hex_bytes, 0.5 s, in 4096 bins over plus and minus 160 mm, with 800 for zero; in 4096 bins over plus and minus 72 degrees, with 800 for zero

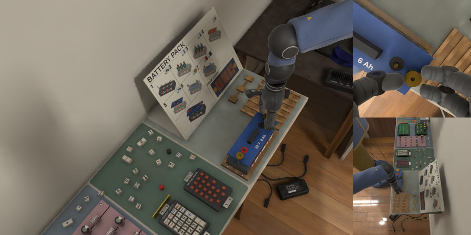R 224 995 633, 0 100 0, 9 0 100, 23, tips 0 -23 159, 15 22 160, -15 22 160. Base. Camera 1092, -8 83 55, 100 9 0

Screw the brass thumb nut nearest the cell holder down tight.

800800800800800800E7080080F8008007BD80180079D7FF800800800
